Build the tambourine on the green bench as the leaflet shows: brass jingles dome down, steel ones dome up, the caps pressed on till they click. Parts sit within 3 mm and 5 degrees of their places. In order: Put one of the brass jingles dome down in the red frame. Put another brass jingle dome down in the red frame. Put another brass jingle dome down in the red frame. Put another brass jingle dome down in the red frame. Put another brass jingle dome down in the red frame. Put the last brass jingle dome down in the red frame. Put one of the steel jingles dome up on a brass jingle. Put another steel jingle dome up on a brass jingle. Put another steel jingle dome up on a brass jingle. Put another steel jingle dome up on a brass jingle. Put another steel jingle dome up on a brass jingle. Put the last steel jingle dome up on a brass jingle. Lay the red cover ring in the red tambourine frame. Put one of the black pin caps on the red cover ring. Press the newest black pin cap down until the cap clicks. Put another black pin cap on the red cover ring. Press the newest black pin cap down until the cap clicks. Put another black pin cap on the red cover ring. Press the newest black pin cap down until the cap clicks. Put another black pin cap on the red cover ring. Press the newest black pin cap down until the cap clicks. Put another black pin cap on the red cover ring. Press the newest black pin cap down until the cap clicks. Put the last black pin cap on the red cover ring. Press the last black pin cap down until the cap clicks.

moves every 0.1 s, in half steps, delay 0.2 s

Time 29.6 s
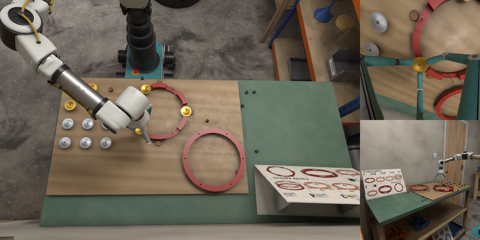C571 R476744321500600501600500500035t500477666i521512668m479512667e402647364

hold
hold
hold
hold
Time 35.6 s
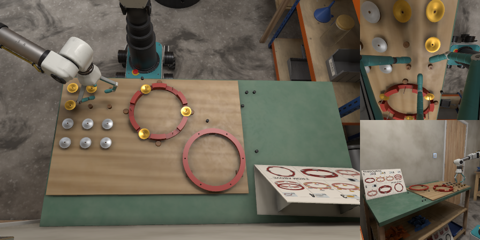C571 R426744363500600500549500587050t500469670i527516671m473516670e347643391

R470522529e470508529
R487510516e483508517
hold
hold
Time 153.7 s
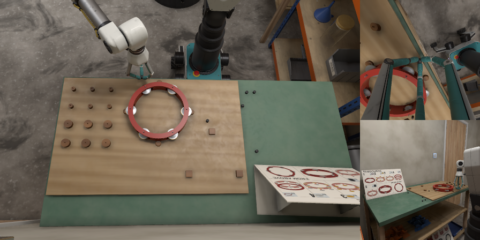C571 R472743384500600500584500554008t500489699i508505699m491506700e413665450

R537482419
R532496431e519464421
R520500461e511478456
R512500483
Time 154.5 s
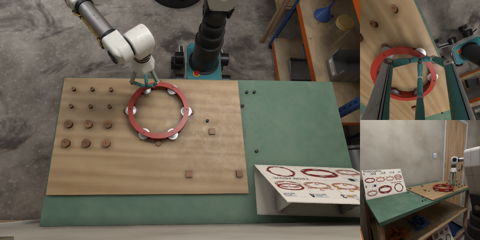C571 R478736370500600500584500554008t500489699i508505699m491506700e416656433

hold
Ri492496497m506494497
hold
hold
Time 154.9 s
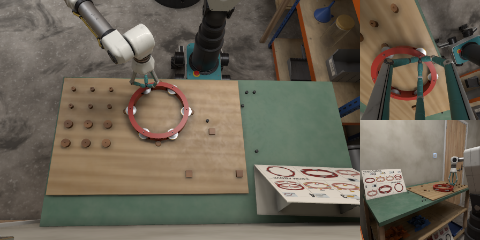C571 R478736370500600500584500554008t500489699i509504700m491506700e416656433

R500500503
R498502504
R497506505
R497506505i494494497m508495497
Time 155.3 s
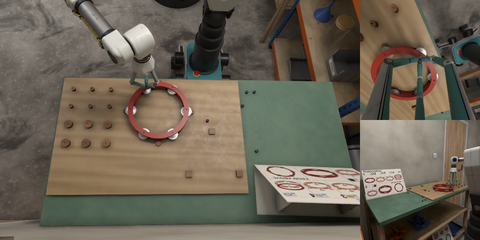C571 R478736370500600500584500554008t500489699i508505699m490505700e416656433

R497508505
R497508505
R497508505
R499510506
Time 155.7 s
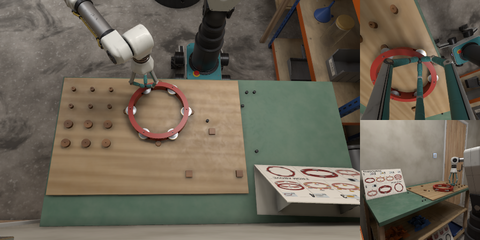C571 R477738370500600500584500554008t500489699i509504699m490505700e416657435

R501510504
R503510503
R501506502
R501504502
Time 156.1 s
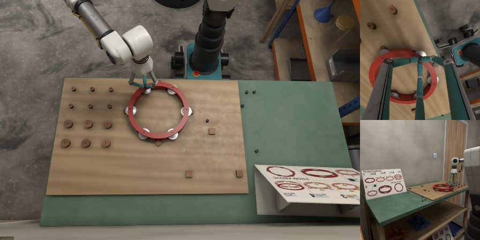C571 R477740371500600500584500554008t500489699i509504699m491505700e416658435

hold
hold
hold
Ri493496497m507494497
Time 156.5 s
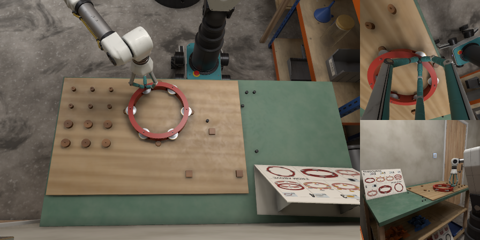C571 R477741371500600500584500554008t500489699i509504699m491505700e416658435

hold
Rt500503499i497498499m503497499
Rt500499500i500499500m501500500
Ri501500500m499501500
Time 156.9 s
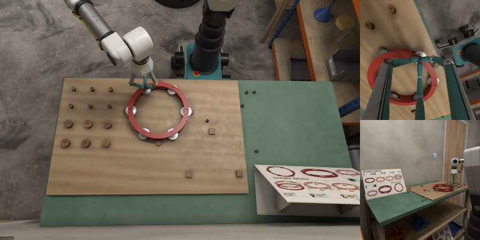C571 R477741371500600500584500554008t500489699i508505699m490505700e416658435

Rt500498500i502500500m499501500
Rt500498500i502501500m498501500
hold
Rt500500499i502501500
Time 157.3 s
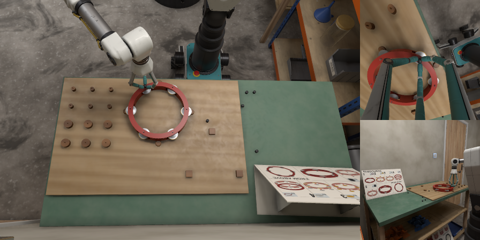C571 R476741371500600500584500554013t500486699i511505699m489507700e416658435

Rt500501500i502501500
R503494500t500500501i501501500
R503488500t500499501
R503482500i500501500
R503478500
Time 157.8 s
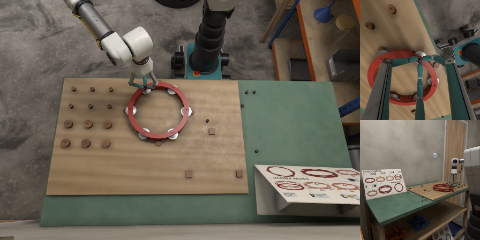C571 R476740371500600500584500554016t500486700i513507700m488507700e416658435

R501482502
hold
R501494502
hold
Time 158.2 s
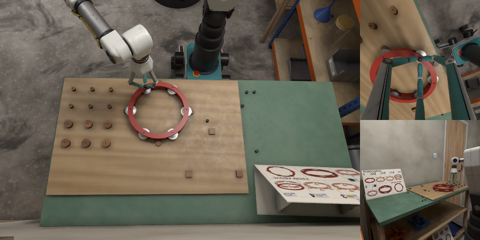C571 R476738370500600500584500554016t500485700i513507700m488507700e416657435

Rt500505500i495497500m505497500
hold
Rt500505500m506497500
Rt500505500i495497500m506497500
Rt500505500i495497500m505497500
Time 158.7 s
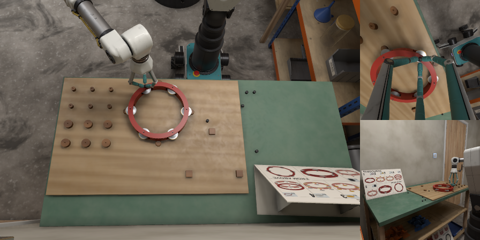C571 R476737370500600500584500554007t500490700i509505700m492505700e416657435

Rt500505500i495497500
Rt500505498i495497498m507496497
R504502502t500506498i493496497m508495496
R504506502t500506498i493496497
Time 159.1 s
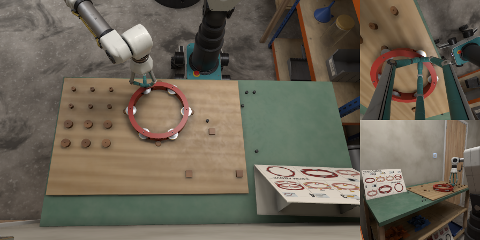C571 R476737370500600500584500554000t500494700i506503701m495503701e416657435

R503508503m508495497
R501510502i493496497
R501512502t500507497i491495496m511494496
R500512500t500508497i489494496m512493495
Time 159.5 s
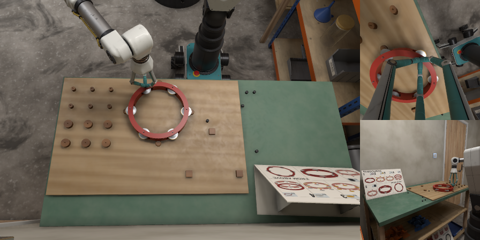C571 R477738370500600500584500554000t500494700i505503700m496503700e416657435

hold
hold
R501492502t500508497
R507476497
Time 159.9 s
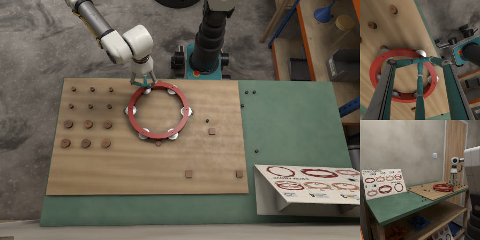C571 R477738370500600500584500554000t500495699i506503700m496503700e416658435

R535466482t500503498i494497497m507496497
R567462469t500495500i502502499m497501499e529462431
R597474455t500490500i508505499m491505499e546450397
R616486446i508505500m491505499e557450383
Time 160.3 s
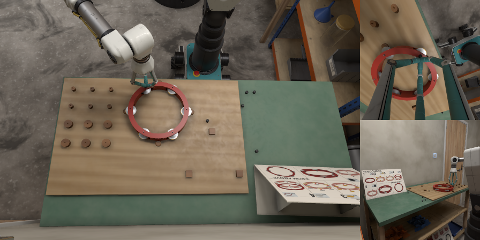C571 R480735368500600500584500554000t500493699i506503699m495503700e417655430

R623494442m493504500e570452377
R625498441500500500500t500498500
R625496441
R623498442
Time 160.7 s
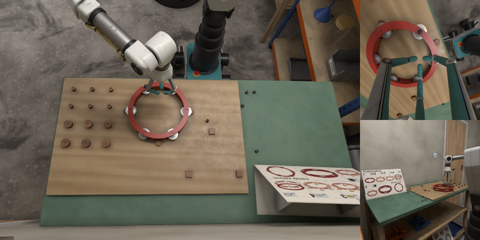C571 R499733359500600501584500554018t500484699i513508699m486508699e428646409

R623498442
R622500441
R622508441e602494410
R620518442
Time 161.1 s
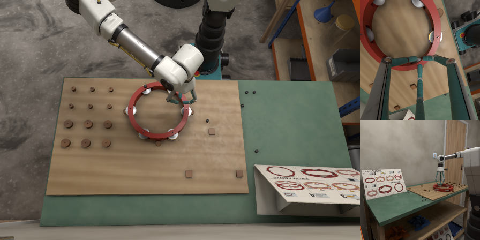C571 R518733349499600501584500554019t500484699i514508699m486508699e444643391

R614536447
R603550453
R581552463
R558544474
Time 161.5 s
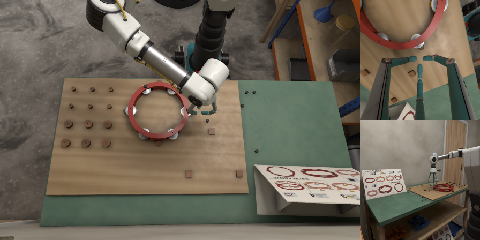C571 R535737340499600501584500554019t500484699i514508699m486508699e457643381

R533526487
hold
hold
hold
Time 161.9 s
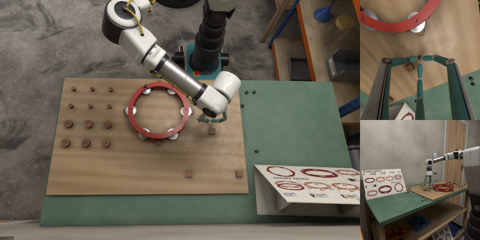C571 R544744336500600501584500554019t500484699i514508699m486508699e468647374

hold
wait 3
R500510503
R497522503
R495530504
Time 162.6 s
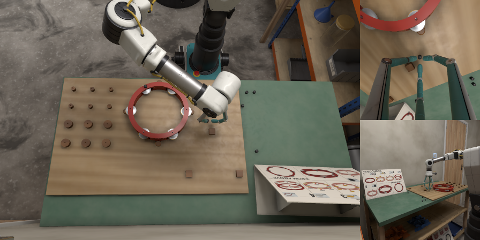C571 R544744336500600500584500554019t500484699i514508699m486508699e468647374

R497530503
R500520503
hold
hold
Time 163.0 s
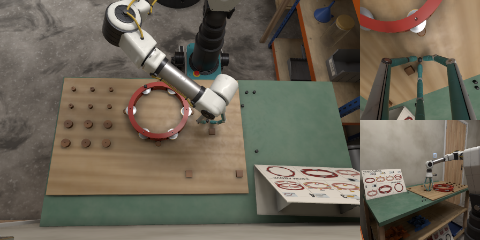C571 R543749336500600500584500554019t500484699i514508699m486508699e467649373

Rt500502500i498499500m501499500
Rt500505500i496498500m503498500
hold
Rt500505500i496498500m503498500
Rt500505500i496498500m504498500
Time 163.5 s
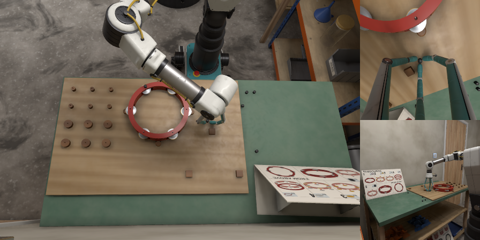C571 R544750336500600500584500554013t500487699i511506699m488507699e467650373

Rt500501500i499499500m501500500
Rt500504498i494496497m506497498
Rt500505497i492495496m508495496
Rt500507498i491495497m509495497
hold
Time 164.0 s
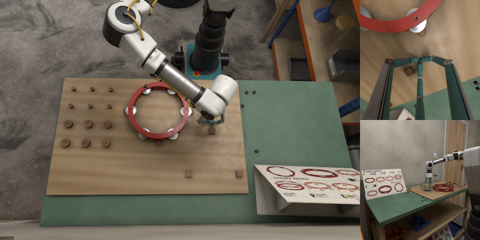C571 R544750336500600500584500554009t500490699i509505699m489506699e467650373

hold
hold
hold
hold
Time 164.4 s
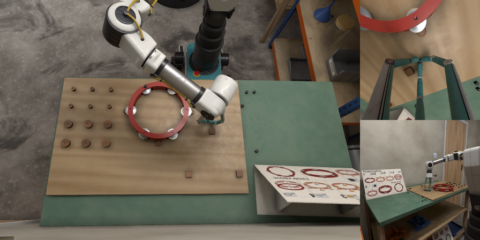C571 R544750336500600500584500554009t500490699i509505700m490506699e467650373

hold
R501500502
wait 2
R501482502
R501462502
R500434503e495466509
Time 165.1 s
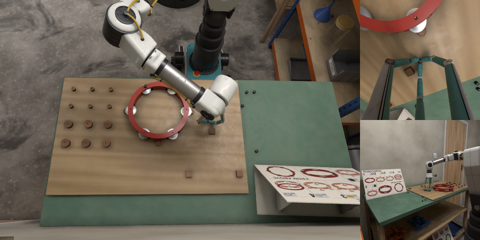C571 R543750336500600500584500554008t500490699i509505700m490506699e467650373

R492416506
R465422518
R434442530
R409472540i491496497m508495497
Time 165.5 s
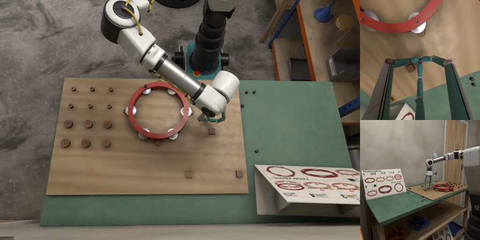C571 R543740336500600500584500554009t500490699i509505700m490506699e465644376

R399492543
R412502537
R436504528
R464502519
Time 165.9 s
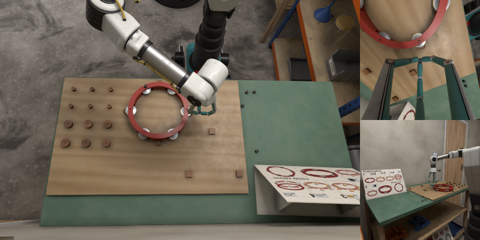C571 R531735341500600500584500554009t500491699i509506700m489506699e454643383

hold
hold
R501498502501500502500
hold
